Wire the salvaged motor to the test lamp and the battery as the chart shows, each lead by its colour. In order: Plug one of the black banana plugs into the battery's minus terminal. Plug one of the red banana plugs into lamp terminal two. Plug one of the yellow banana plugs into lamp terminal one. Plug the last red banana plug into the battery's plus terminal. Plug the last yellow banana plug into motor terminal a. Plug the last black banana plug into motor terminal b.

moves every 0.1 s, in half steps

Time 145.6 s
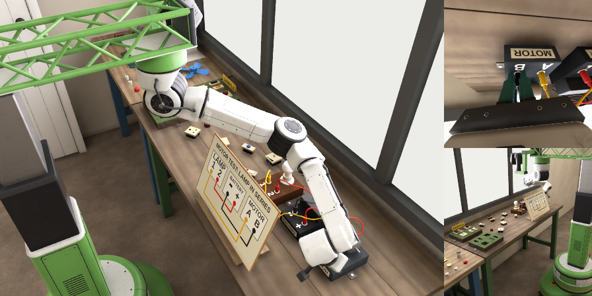C539 R582750418543582539432500574012e546676474

R500498500
hold
hold
R500498500500500500512
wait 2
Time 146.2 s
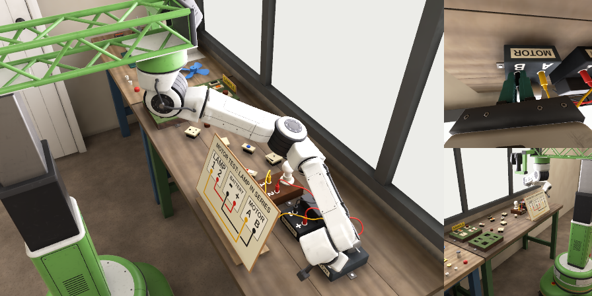C539 R582750418542582538433500574012e546676474

hold
hold
hold
hold
hold
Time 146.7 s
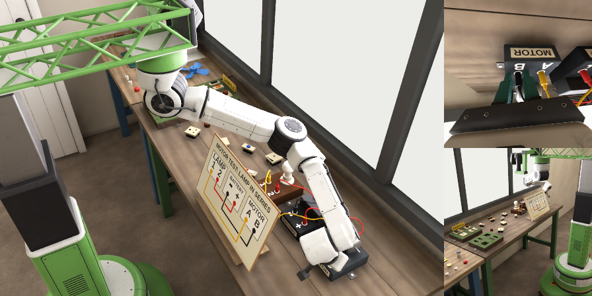C539 R582750418542582538433500574024e546676474

R490474490498500500500
R477446478496500501500e508472500
R464420467488502503500e513460505
R457406460480504504500e514460515
